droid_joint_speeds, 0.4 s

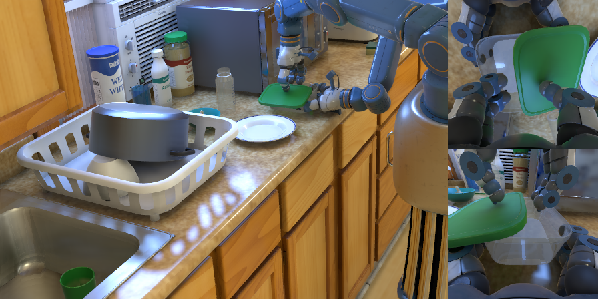R joints 41 85 24 118 -28 -88 38, 521 -143 28, 99 -1 -14, -1 -100 0, 92, tips 0 -57 116, 16 59 117, -15 56 117. L joints -24 85 13 40 -35 70 -47, 571 -134 83, 0 3 -100, -2 100 3, 42, tips 0 34 115, 15 -31 117, -15 -31 117. Torso joints 340. Camera -271 1563 771, 49 -76 -43, -86 -51 -8

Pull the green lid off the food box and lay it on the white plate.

[0.00, 0.00, 0.00, 0.00, 0.00, 0.00, 0.00, 0.33, 0.000, 0.000, 0.000, 0.000, 0.000, 0.000, 0.000, 0.000, 0.000, -0.05, 0.09, 0.01, -0.19, 0.01, 0.09, -0.02, 0.62, 0.000, 0.000, 0.000, 0.000, 0.000, 0.000, 0.000, 0.000, 0.000, 0.000]
